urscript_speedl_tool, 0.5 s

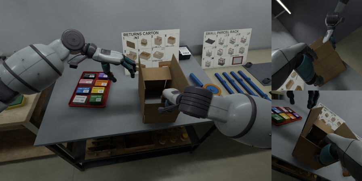R 148 546 358, 0 100 1, -8 -1 100, 7, tips 22 57 151, 30 84 154, 6 84 153. L -62 441 480, 34 94 2, -94 34 -3, 75, tips 21 -10 154, 30 -106 154, 5 -105 154. Base. Head -8 49. Camera 756, 0 75 66, 100 0 0

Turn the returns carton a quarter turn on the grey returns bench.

speedl(in_tool([0.001, 0.011, -0.056, 0.00, 0.00, 0.00]), a=5) # right
rq_move(221) # right
set_thumb([-0.001, -0.016, 0.000]) # right
set_index([0.002, 0.014, 0.000]) # right
set_middle([0.000, 0.013, -0.001]) # right
speedl(in_tool([0.000, 0.000, 0.000, 0.00, 0.00, 0.00]), a=5) # left
rq_move(96) # left
set_thumb([0.000, 0.000, 0.000]) # left
set_index([0.000, 0.000, 0.000]) # left
set_middle([0.000, 0.000, 0.000]) # left
set_base([0.000, 0.000, 0.000])
set_head([0.00, 0.00])
